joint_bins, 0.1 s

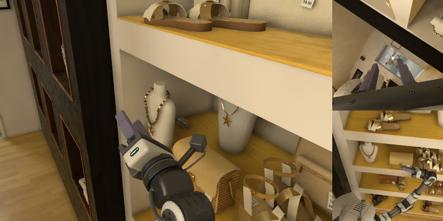R joints -4 67 7 88 -47 95 31, 622 137 296, -66 69 29, 37 63 -68, 42. Torso joints 630. Camera 813 -326 555, -22 88 -42, 97 24 0

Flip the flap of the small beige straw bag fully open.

135 128 121 135 112 128 129 77 128
